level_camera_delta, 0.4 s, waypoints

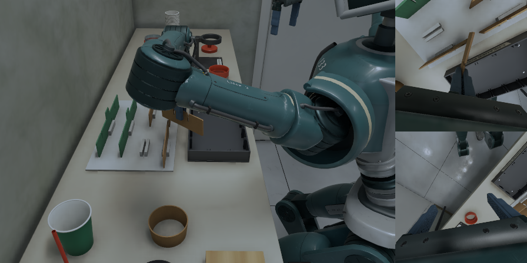R 280 322 1034, 0 100 0, -66 0 -76, 110. L -39 475 744, 3 100 -3, 67 0 74, 2. Base. Camera 573, 1 58 81, 100 -1 0

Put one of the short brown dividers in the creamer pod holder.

R500500500 L566502522499444498498 B500500500
